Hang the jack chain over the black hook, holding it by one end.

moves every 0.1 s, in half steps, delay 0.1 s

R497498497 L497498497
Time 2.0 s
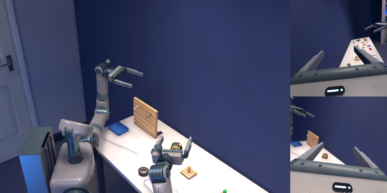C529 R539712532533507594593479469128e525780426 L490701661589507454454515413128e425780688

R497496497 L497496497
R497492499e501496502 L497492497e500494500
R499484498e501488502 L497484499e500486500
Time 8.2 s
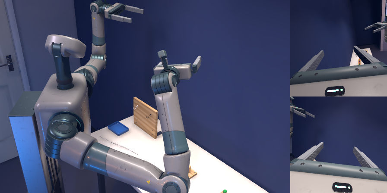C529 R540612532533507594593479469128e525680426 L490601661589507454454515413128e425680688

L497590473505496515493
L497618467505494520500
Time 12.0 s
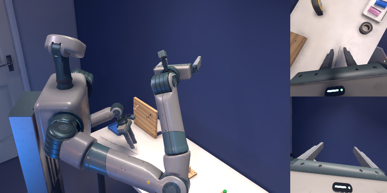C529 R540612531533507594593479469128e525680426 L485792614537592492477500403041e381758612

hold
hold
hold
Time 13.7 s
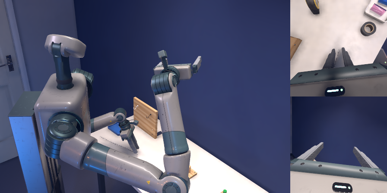C529 R540612531533507594593479469128e525680426 L490800612536593491477500403028e384761609

L502522499e502504487
hold
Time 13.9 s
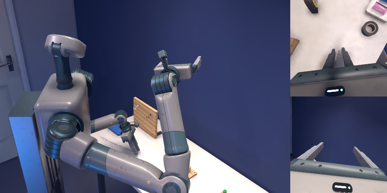C529 R540612531533507594593479469128e525680426 L491803611536593491477500403028e384761608

hold
L499500498500500500472
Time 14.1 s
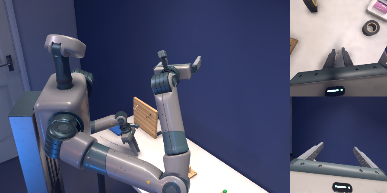C529 R540612531533507594593479469128e525680426 L491805611536593491477500403028e384761607

hold
hold
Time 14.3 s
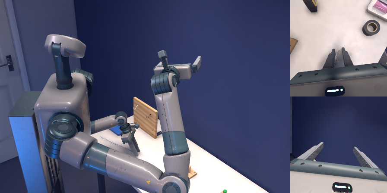C529 R540612531533507594593479469128e525680426 L491805611536593491477500403028e384761607

hold
L498498501
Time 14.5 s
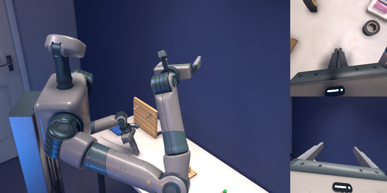C529 R540612531533507594593479469128e525680426 L491805611536593491477500403006e384761606

hold
hold
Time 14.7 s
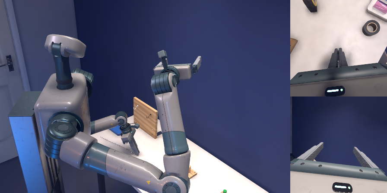C529 R540612531533507594593479469128e525680426 L491805611536593491477500403006e384761606

hold
L499492503
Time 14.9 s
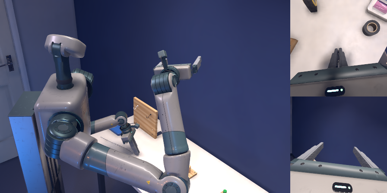C529 R540612531533507594593479469128e525680426 L491805611536593491477500403006e384761607

L498482507500498500500
L499466517500496500500
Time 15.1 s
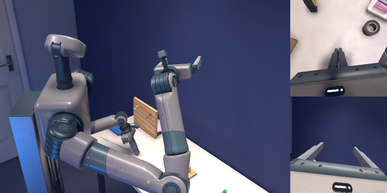C529 R540612531533507594593479469128e525680426 L491805611536593491477500403006e384761607

L500450525500494500500
L501436534499492498500
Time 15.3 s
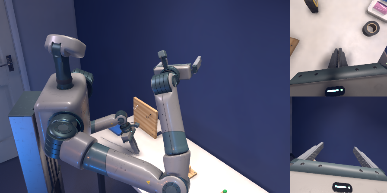C529 R540612531533507594593479469128e525680426 L491803612536593492478500403006e384761607

L501424542501490497500
L502410550501486497500e531490559
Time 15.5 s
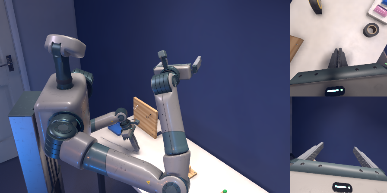C529 R540612531533507594593479469128e525680426 L491799615537593492479500402006e386761610

L503396560502482499500e531472604
L504384568500476500500e530450644
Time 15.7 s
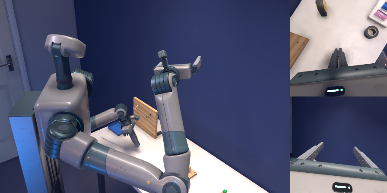C529 R540612531533507594593479469128e525680426 L491792618538592494483500402006e387761613

L504378575500472500500e528426670
L504376581499468498500e527406679
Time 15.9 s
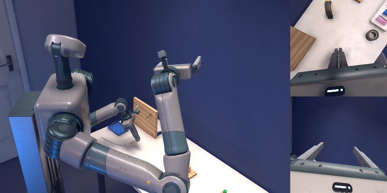C529 R540612531533507594593479469128e525680426 L492781624538592497490501400006e390755629

L505374583499466498500e528388681
L505374583499466498500e526370675
